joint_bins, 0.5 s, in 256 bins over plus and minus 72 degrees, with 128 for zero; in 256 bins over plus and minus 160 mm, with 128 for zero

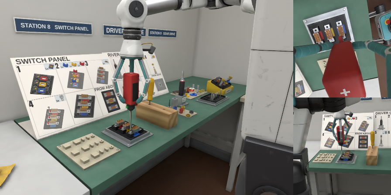R joints 112 52 -118 112 -83 74 109, 441 -187 161, 0 1 -100, -60 80 1, 42, tips 0 -27 199, 24 14 199, -24 14 199. Torso joints 378. Camera 32 340 377, 52 -80 -30, -83 -55 4

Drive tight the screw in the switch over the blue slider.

127 128 128 127 127 127 128 40 128 128 128 128 128 128 128 128 128 128
